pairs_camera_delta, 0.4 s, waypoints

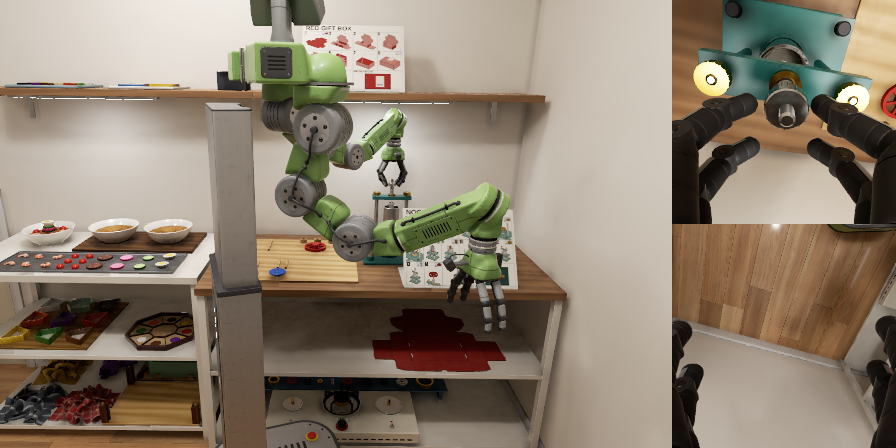R 318 199 1069, -2 95 30, -32 -29 90, 126, tips 18 -74 147, 18 74 147, -18 74 147, -18 -74 147. L 229 -172 1927, -2 95 30, -99 2 -14, 37, tips 19 26 147, 18 -27 147, -18 -26 146, -18 27 146. Base. Camera 1522, 1 -95 -30

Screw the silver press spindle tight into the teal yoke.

R: position x=+0 y=+0 z=+0 | L: position x=-13 y=+3 z=-8 rotation rx=+0.9 ry=-48.0 rz=-15.2 grip=+1 thumb thumb_x=+0 thumb_y=+1 thumb_z=-1 index index_x=+0 index_y=+0 index_z=+0 middle middle_x=+0 middle_y=+0 middle_z=+0 ring ring_x=+0 ring_y=+0 ring_z=+1 | base forward=+0 left=+0 turn_left=+0.0
